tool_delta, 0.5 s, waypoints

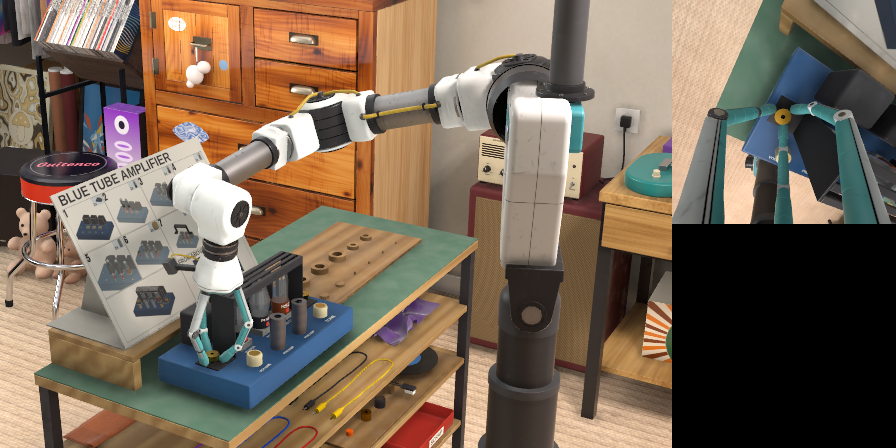R -212 917 1698, -11 99 9, 50 -3 86, 25, tips 0 -20 199, 15 9 200, -17 8 200. Base. Camera 992, 0 37 93, 100 -1 0

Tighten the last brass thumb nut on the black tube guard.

R499496496464512427507t500498500i504503500m496503500 B500500500
